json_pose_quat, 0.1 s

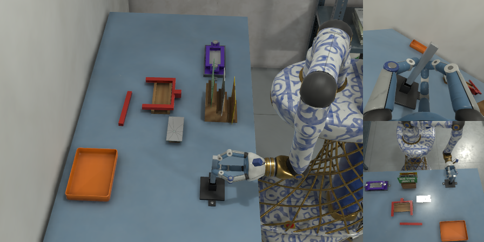R 413 324 111, 100 5 0, 5 -100 1, 11, tips 0 -19 147, 7 8 143, -7 8 143. Base. Camera 469 1304 1296, 4 -70 -71, -100 -6 0
{"arm": {"position": [0.413, 0.324, 0.111], "rotation": [0.013, -0.706, -0.022, -0.708], "gripper": 0.011, "thumb": [0.000, -0.019, 0.147], "index": [0.007, 0.008, 0.143], "middle": [-0.007, 0.008, 0.143]}, "base": [0.000, 0.000, 0.000]}

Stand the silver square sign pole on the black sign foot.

{"arm": {"position": [0.413, 0.324, 0.102], "rotation": [0.013, -0.706, -0.022, -0.707], "gripper": 0.000, "thumb": [0.000, -0.007, 0.141], "index": [0.003, 0.002, 0.140], "middle": [-0.003, 0.002, 0.140]}}
